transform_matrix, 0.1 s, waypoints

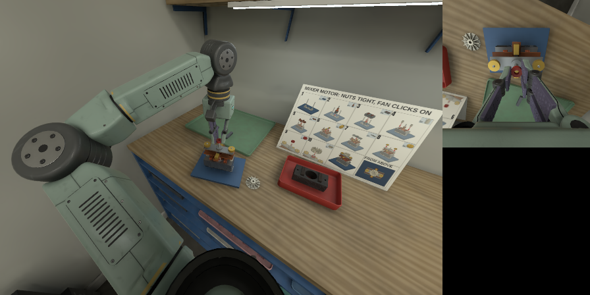R 648 33 1028, 0 0 -100, 23 97 0, 17. Base. Head 3 42. Camera 240 4 1349, 74 4 -67, 5 -100 0
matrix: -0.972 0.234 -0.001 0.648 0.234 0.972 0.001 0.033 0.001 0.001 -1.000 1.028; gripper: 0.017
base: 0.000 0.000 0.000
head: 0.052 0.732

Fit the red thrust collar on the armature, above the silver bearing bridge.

matrix: -0.970 0.241 0.004 0.647 0.241 0.970 0.002 0.033 -0.004 0.003 -1.000 1.023; gripper: 0.009
base: 0.000 0.000 -0.001
head: 0.054 0.723
